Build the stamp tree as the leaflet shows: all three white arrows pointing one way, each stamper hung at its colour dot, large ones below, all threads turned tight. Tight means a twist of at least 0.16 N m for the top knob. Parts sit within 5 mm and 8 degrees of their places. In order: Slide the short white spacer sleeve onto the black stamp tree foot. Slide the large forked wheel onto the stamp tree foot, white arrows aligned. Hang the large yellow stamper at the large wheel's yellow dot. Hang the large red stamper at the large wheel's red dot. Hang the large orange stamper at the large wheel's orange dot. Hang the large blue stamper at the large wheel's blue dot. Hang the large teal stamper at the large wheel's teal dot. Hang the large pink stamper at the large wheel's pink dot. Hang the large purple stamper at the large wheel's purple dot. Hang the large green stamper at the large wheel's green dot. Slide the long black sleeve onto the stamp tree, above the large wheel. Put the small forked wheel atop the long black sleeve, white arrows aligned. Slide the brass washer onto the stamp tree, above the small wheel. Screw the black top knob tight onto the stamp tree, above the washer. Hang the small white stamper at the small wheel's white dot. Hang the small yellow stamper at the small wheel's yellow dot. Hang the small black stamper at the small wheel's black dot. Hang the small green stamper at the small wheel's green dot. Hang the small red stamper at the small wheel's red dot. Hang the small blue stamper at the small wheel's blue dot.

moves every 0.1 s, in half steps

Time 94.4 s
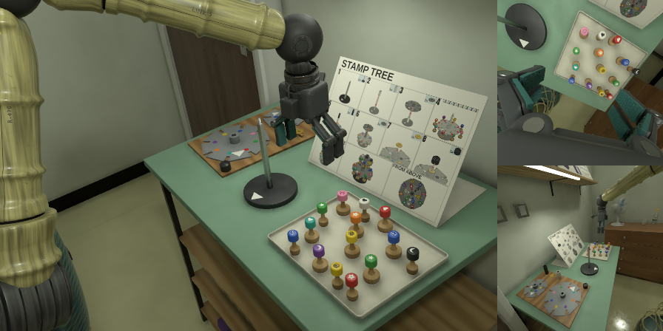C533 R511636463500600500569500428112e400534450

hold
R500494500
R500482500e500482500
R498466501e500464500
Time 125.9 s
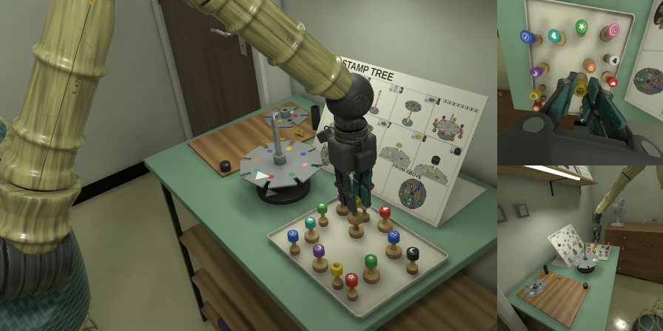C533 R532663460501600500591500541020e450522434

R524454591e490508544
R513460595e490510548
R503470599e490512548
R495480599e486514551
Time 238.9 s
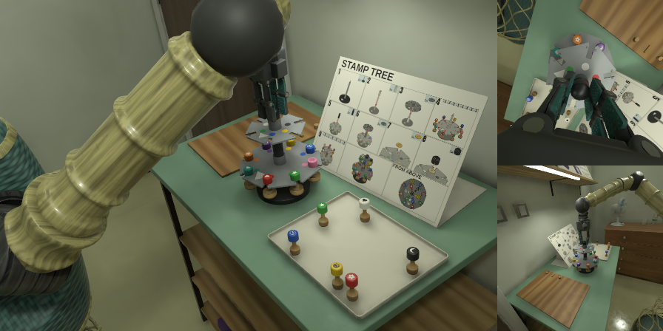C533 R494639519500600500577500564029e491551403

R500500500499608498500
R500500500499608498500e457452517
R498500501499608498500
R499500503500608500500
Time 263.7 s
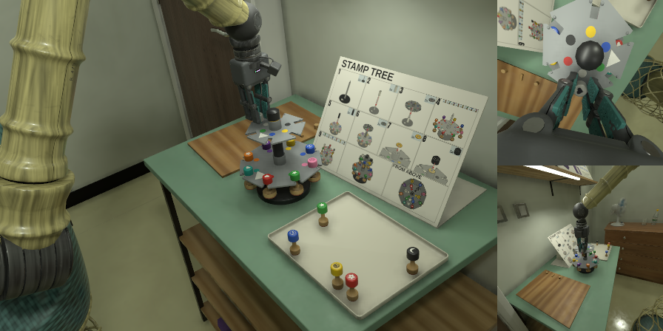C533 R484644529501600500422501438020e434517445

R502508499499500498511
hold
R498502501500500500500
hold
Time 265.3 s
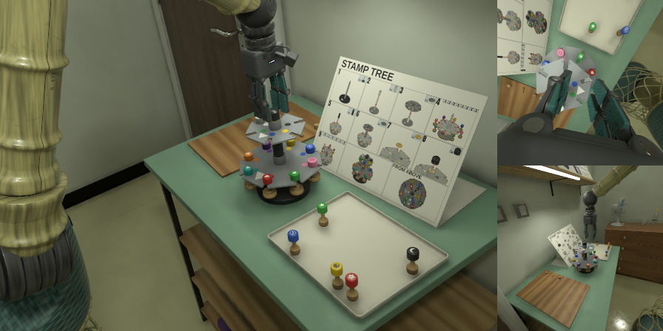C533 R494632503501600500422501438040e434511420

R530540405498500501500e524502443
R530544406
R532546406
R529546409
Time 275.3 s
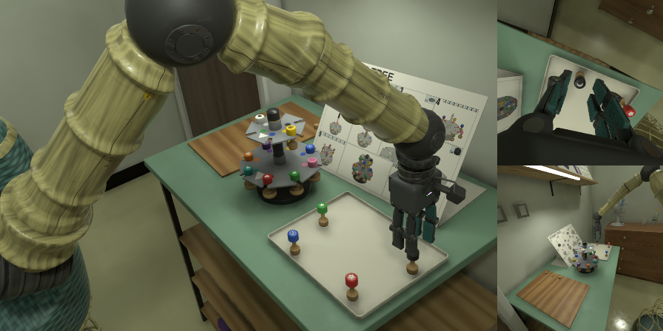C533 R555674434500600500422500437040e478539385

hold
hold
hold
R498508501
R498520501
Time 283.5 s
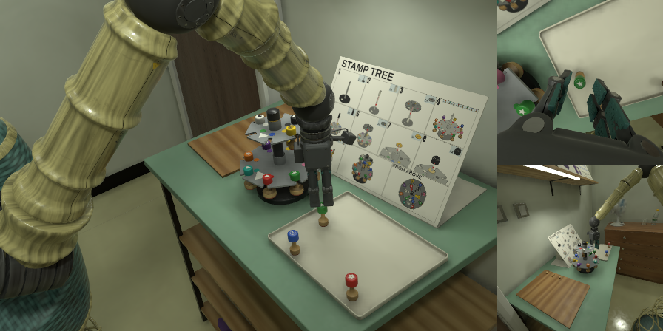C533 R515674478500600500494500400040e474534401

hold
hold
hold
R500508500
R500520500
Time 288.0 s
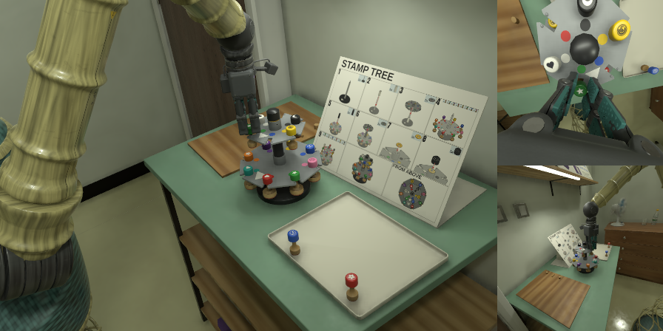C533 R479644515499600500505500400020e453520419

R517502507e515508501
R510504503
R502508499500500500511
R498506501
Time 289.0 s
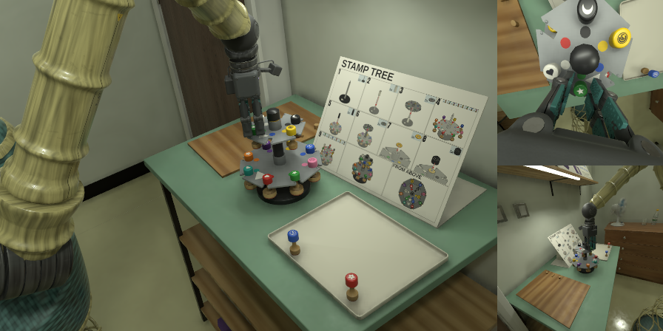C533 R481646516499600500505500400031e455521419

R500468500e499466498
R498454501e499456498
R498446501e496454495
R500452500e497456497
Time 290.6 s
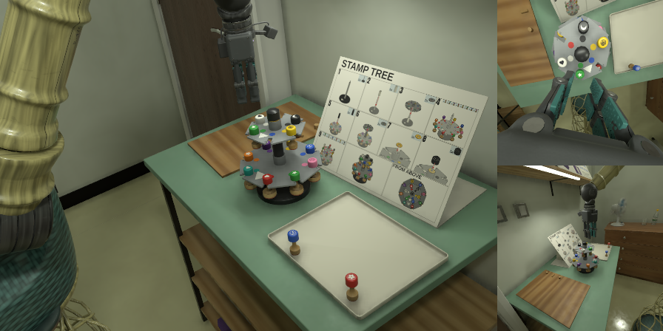C533 R481624515499600500505500400032e456499419

R524524449
R532532429e517506452
R537536419e520508444
R539540414e522510443
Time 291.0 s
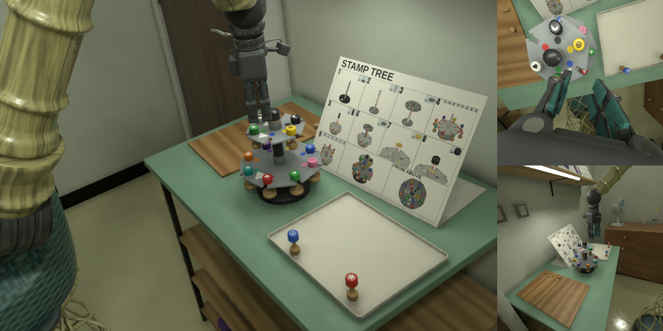C533 R488631500499600501505501400040e459500409

R539542412499500498500e520510444
R539542412e517512445
R539540412e515512446
R541540411e515514448
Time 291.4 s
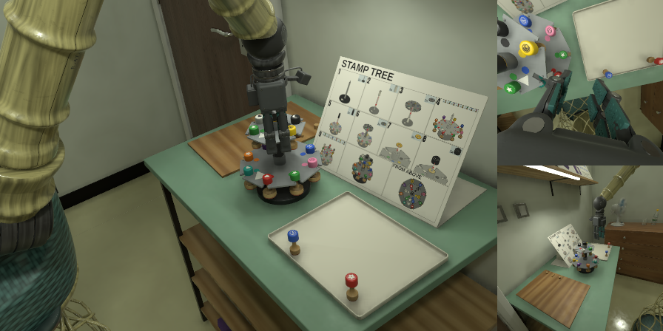C533 R496640481499600501505501400040e464503396

R541540413e515514448
R541540411e515516448
R541540411e514518449
R539540412499500498500e512520451
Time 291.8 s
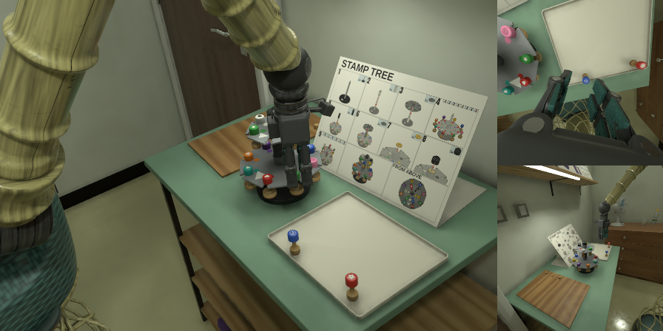C533 R505649461499600501505501400040e468508383

R539540412e512520451
R541540413e513520453
R543542413e511524454
R541542413e511526454
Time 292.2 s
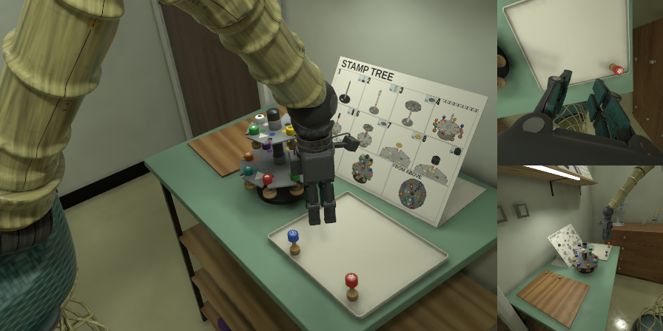C533 R514659442499600501505501400040e471513371

R541540413e511526454
R538542416e511524460
R531544432497500497500e515524476
R524542453
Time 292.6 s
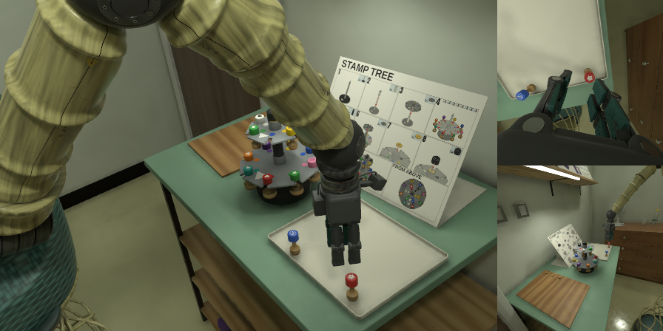C533 R521669424499600501505501400040e474520361

R514532478
R502520493
R498508501
hold
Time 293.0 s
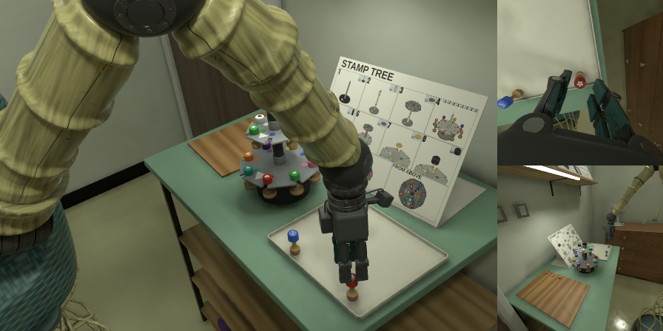C533 R523674421500600500505500400040e476522363

hold
hold
hold
R500508500
R500520500
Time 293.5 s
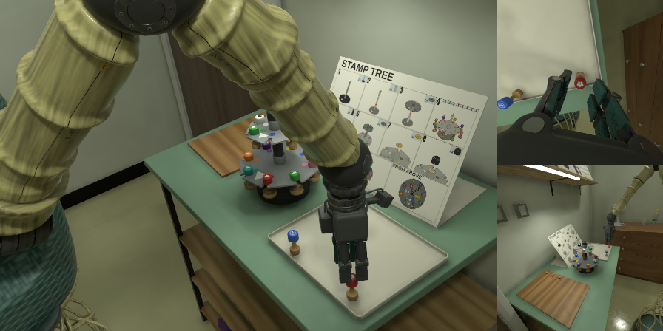C533 R523675421500600500505500400040e477522363

R500528500
R500530500e519516506
R498522501e516516503
R498514501e508508506
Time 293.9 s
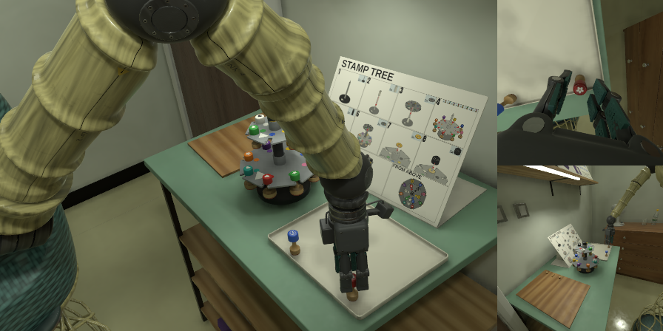C533 R523681421500600500505500400040e481525365

Re502502506
hold
hold
R500500500500500500460
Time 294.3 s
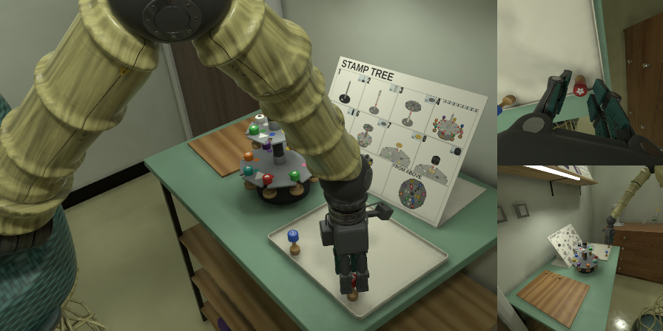C533 R523681421500600500505500400040e481525366

hold
hold
hold
hold
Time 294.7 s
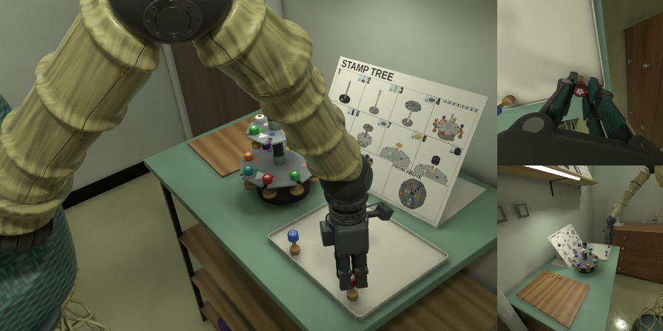C533 R523682421500600500505500400020e481526366

hold
R498482501
R499464503
R496446514500498500500
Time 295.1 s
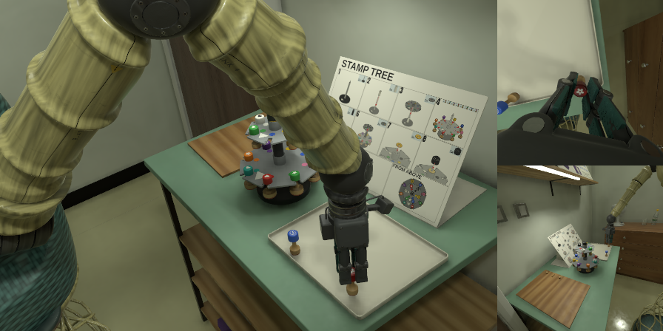C533 R523676421500600500506500400020e479524365

R497438533500494500500e476480487
R499446562500490500500e490486508
R498460585500486500500e508494533
R497468601500486500500e515496548
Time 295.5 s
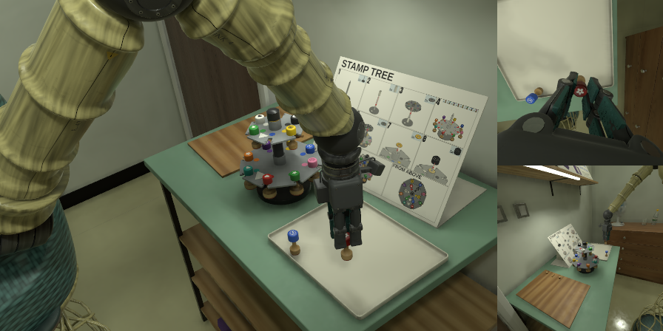C533 R523666436501600500514500401020e476520367

R496468603501486502500
R494466602501484502500
R496466603502484499500e514500552
R496468603502484499500
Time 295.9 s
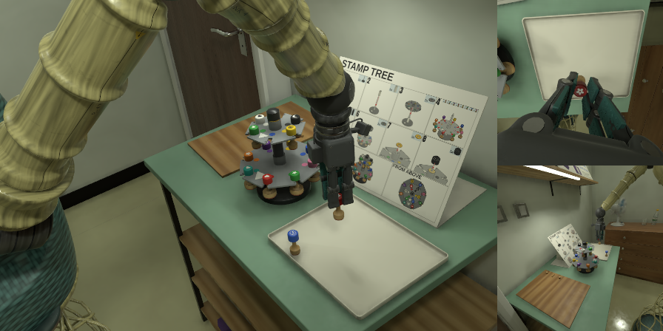C533 R522658459500600499525499403020e480519380

R498468603502484499500
R496468603502484499500
R496468601502484499500e512508557
R496468603503484501500e513510555
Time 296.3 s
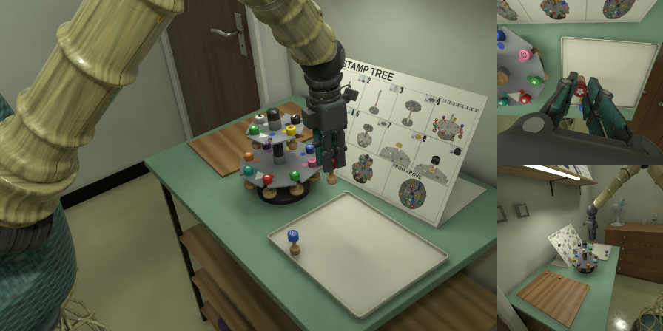C533 R522651481501600500537499407020e482519394

R497468601503484501500e511510560
R497470601502484499500e508508563
R496470603502484499500e506510566
R492468605500484500500e503510569
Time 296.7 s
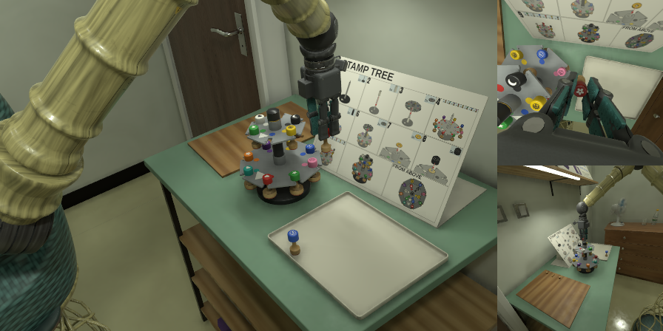C533 R522645504500600500548500412020e484521409

R492470603500484500500e501510570
R486474603502484499500e499512570
R477478602502482499500e495512570
R462486596502482499500e491510571
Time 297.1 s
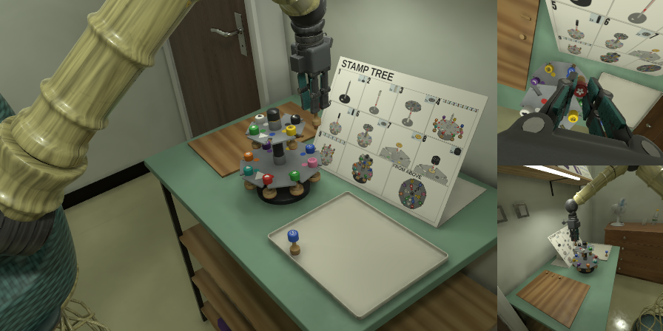C533 R518639526500600500559500420020e484524425

R449494590502482499500e488508568
R433508575502482499500e485506558
R424518555502484499500e483502548
R435524527500488500500e487498530
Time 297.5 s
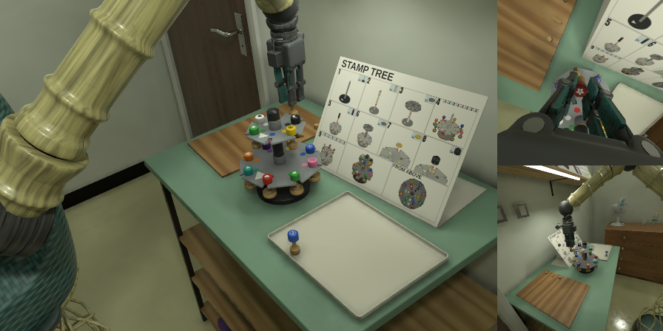C533 R504642541501600500569499428020e481525439

R453522506500492500500e494498513
R475514490
R491504486
R497498491
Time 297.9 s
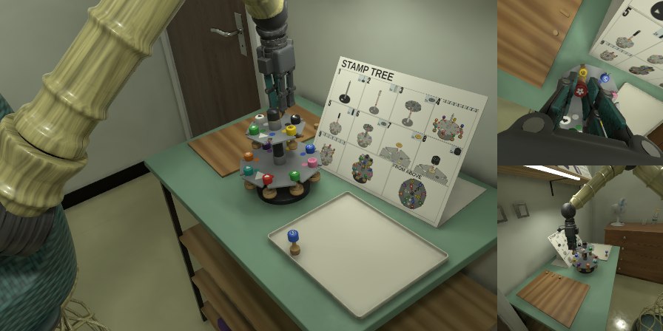C533 R499644540501600500571500429020e480524440

R499500496
hold
hold
hold
hold
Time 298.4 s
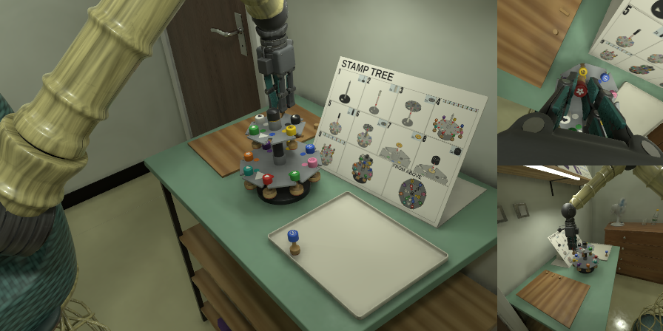C533 R499644540501600500571500429020e480524439

R497500491
R495500480
R493500473501500502500
R491500469
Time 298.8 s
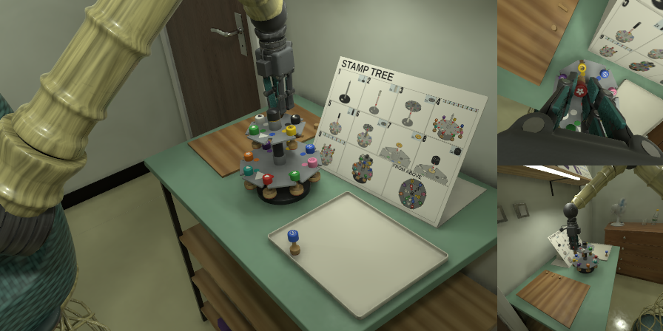C533 R498644536500600500571500429020e480523436

R493500475
R494500483
R497506492
R499508498500500500511
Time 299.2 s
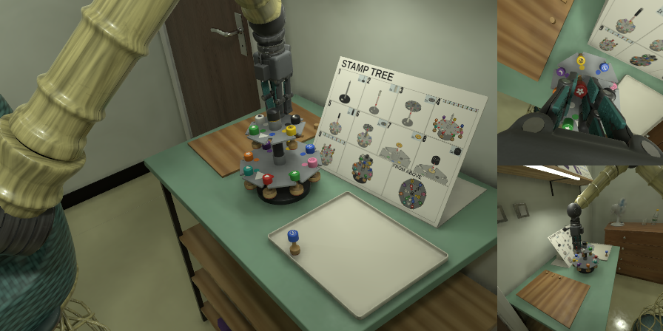C533 R497645532500600500571500429020e480521433

R500506500
hold
hold
hold
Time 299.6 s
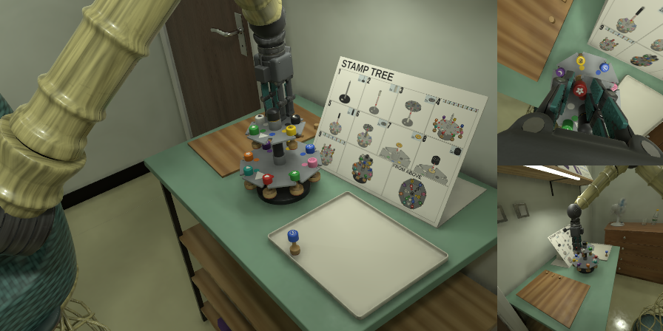C533 R497646532500600501571500429031e480522433

hold
R500484500
R499466498
R505446490e494484470
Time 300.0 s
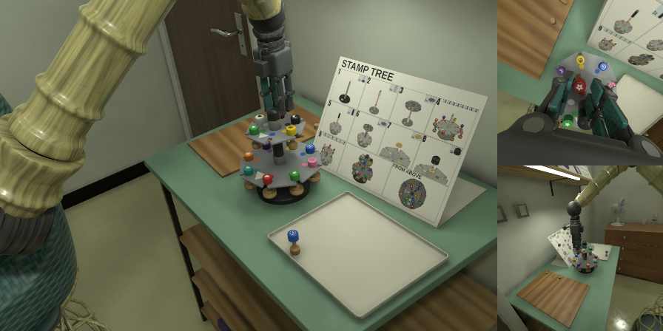C533 R497641531500600500571500429031e479520432

R513434476e495480455
R521436452e496478434
R525446427500500500509e498480418
R520474408e501488408
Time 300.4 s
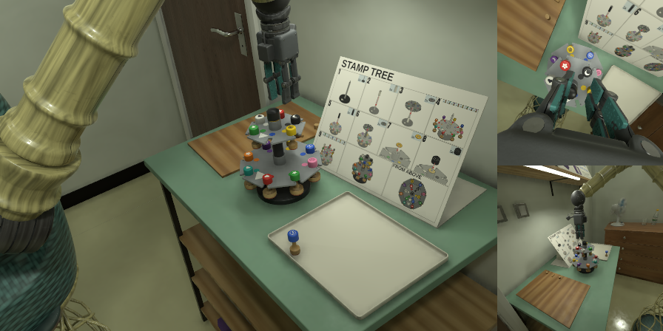C533 R502628519500600501571501429037e478516418

R515504399e505494411
R505532401e506500421
R496548406e506504432
R491560410497500499500e507510442
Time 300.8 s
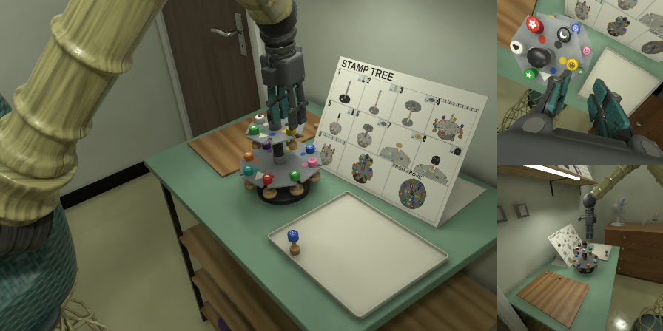C533 R502636497500600501571501430040e479515399

R491564414
R491566416
R491566414
R489564415e507514455
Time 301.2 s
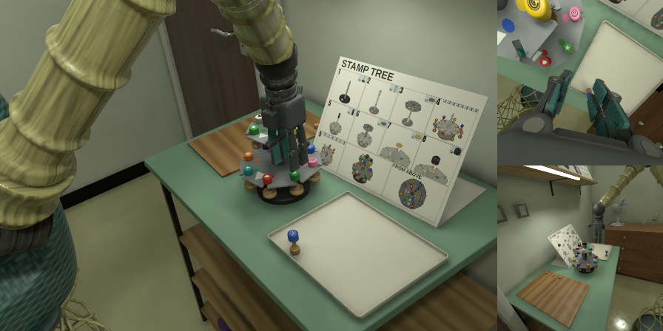C533 R500651478500600501571500430040e480518388

R489564415e508516457
R491568416e508516463
R491568420e507514472
R491562438e510514486
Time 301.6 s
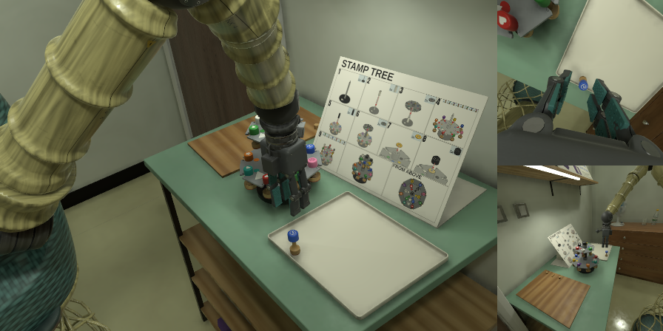C533 R498666461500600501571501430040e482521379

R493554456e511512502
R498540477e511508513
R498522494e507506514
R498510501
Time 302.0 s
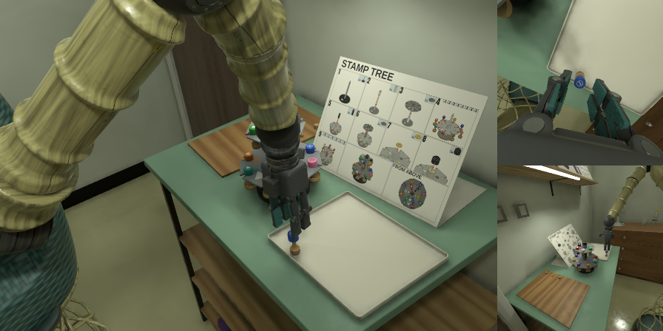C533 R497674456500600501571500430040e484524380

hold
R500498500
hold
hold
hold
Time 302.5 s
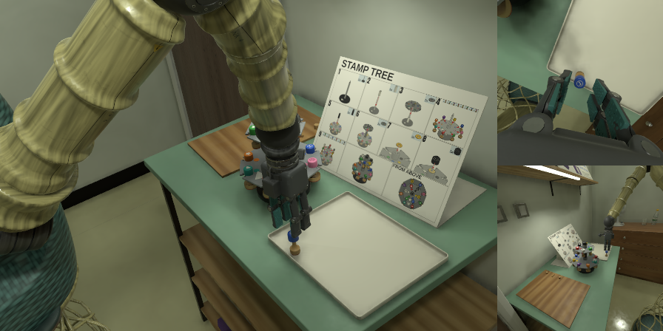C533 R497674456500600500571500429040e484524381

R499510503
R498520501
R500528500
R500530500
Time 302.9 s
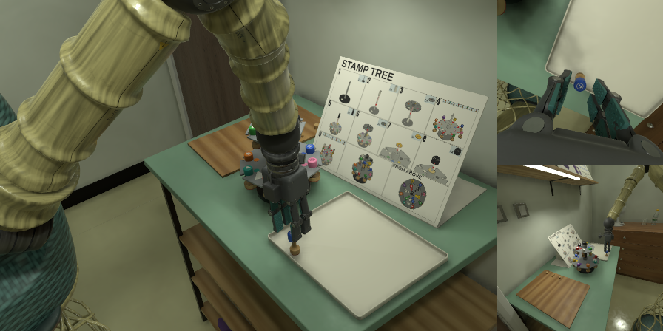C533 R497678456500600500571500429040e486525384

R500524500
R498514501e509510507
hold
hold
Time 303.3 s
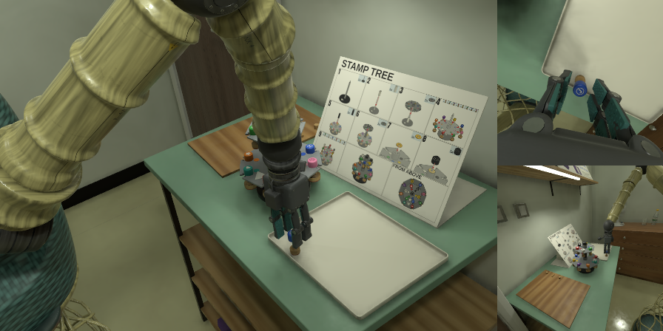C533 R497681456500600500571500429040e488527387

R500500500
R500500500500500500460
hold
hold
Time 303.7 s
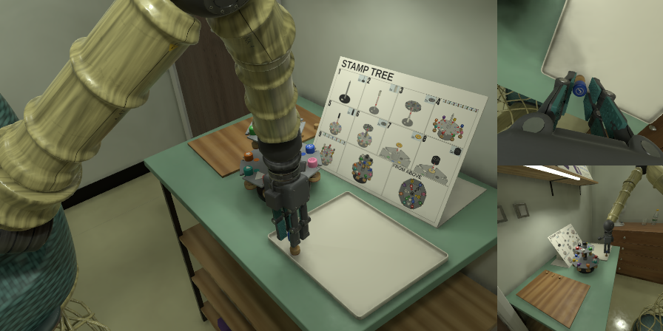C533 R497681456500600500571500429021e488527386

hold
hold
hold
R498486501
R499468503
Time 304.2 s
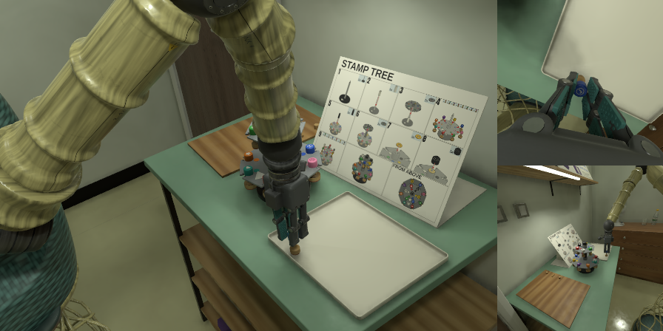C533 R497680456500600500571500429020e487526386

R497446510
R492432520e475480471
R486432543498496501500e480480490
R482436564498494501500e486482515
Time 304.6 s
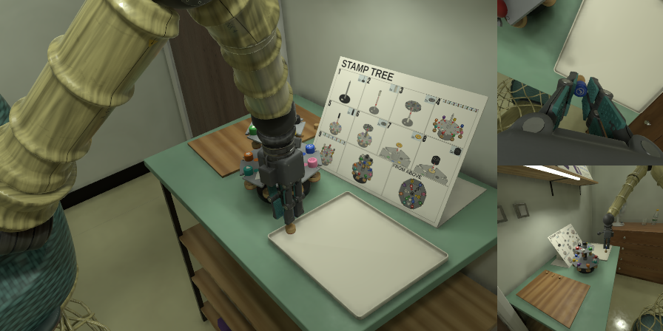C533 R496667461500600500572500430020e482521381

R480440575500494500500
R477442578501494502500
R477444578501494502500e492486537
R477444578502494499500e492486537
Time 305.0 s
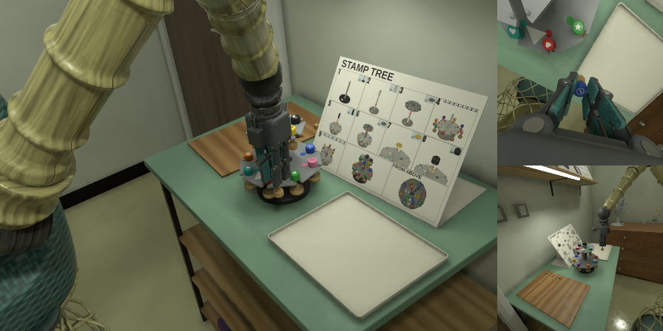C533 R491654478500600500575500434020e479517389

R478446576502494499500e490486538
R479452571501494502500e491488539
R485472560501496502500e497498539
R496492548e504502537
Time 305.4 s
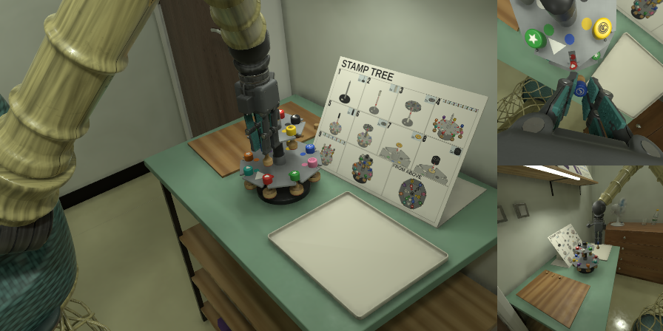C533 R487644494500600500577500437020e477514399

R501502532e507504525
R502500518
R500500506
R501500502
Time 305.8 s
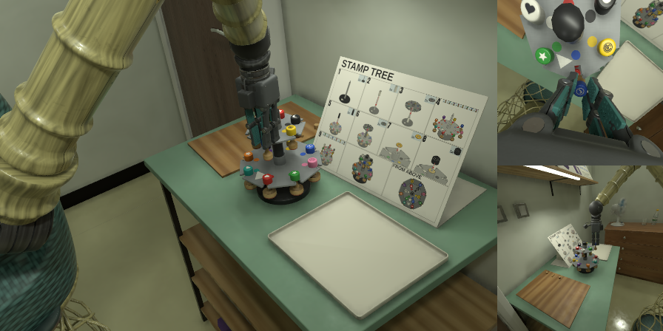C533 R488645498500600500578500437020e478515403

hold
hold
hold
R501498510
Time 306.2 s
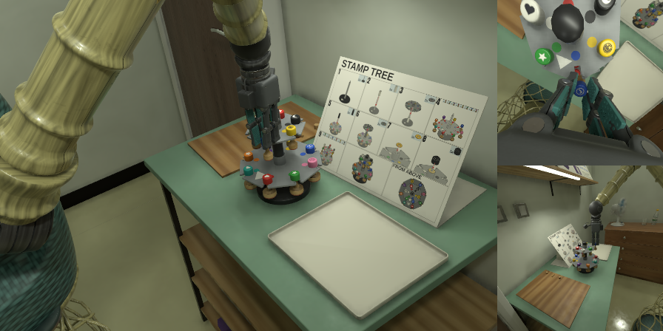C533 R488645498500600500578500437020e478515403

R505500520
R506500530
R507500531
R505500526
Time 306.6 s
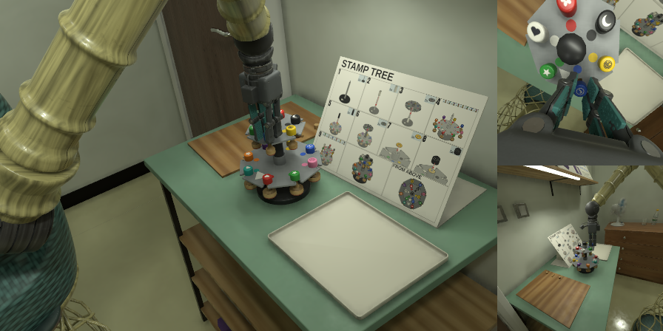C533 R490645504500600500578500437020e479516408

R504502518
R501504510
R499508503500500500511
R500506500
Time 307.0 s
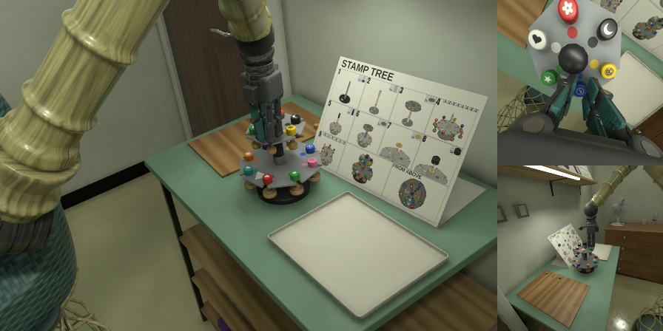C533 R490646506500600500578500437025e479516411

hold
hold
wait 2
R498486501e502502487
R497468499500500500539e498496477
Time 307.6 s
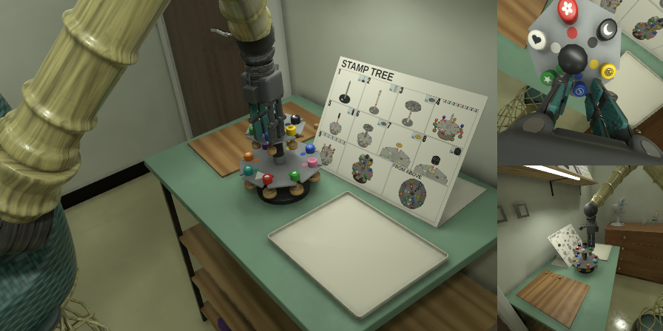C533 R490645506500600500578500437031e480517410

R498446494
R497428491
R491422474
R488424455e477480423
